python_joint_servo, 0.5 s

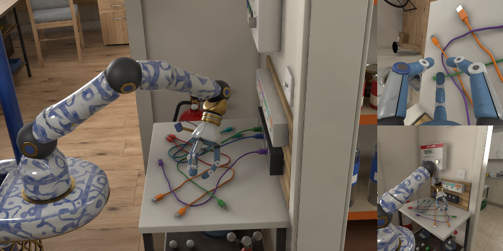R joints 8 50 37 81 130 -98 155, 514 -5 944, -29 -59 -75, 32 68 -66, 27, tips 0 -21 146, 19 11 147, -18 11 146. Torso joints 514. Base. Camera 553 -1216 1763, -4 88 -48, 100 1 -6
arm.servo_j([0.135, 0.875, 0.654, 1.410, 2.260, -1.704, 2.713])
arm.gripper.move(0.027)
arm.move_thumb(0.000, -0.021, 0.146)
arm.move_index(0.019, 0.011, 0.147)
arm.move_middle(-0.018, 0.011, 0.146)
torso.move(0.514)
base.move(0.000, 0.000, 0.000)

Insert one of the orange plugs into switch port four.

arm.servo_j([0.271, 0.858, 0.602, 1.521, 2.338, -1.603, 2.827])
arm.move_middle(-0.019, 0.011, 0.146)
